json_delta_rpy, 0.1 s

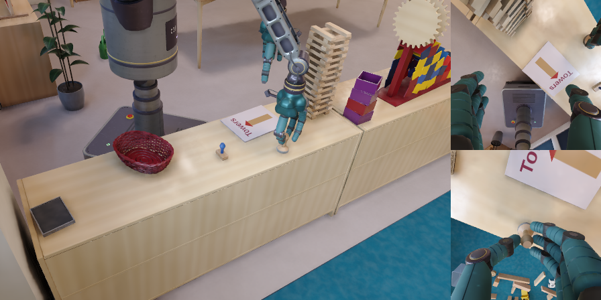R 791 -327 82, 0 0 -100, 33 94 0, 27, tips 0 -27 231, 37 23 234, 0 29 235, -37 23 234. L 652 -23 244, 0 0 -100, 0 -100 0, 202, tips 0 120 232, 37 -117 234, 0 -117 234, -37 -117 234. Camera 800 -1675 1079, -15 75 -64, 97 24 5

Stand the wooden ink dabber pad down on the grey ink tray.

{"right": {"position": {"x": -4.4, "y": -3.0, "z": 6.2}, "grip": 0.06}}
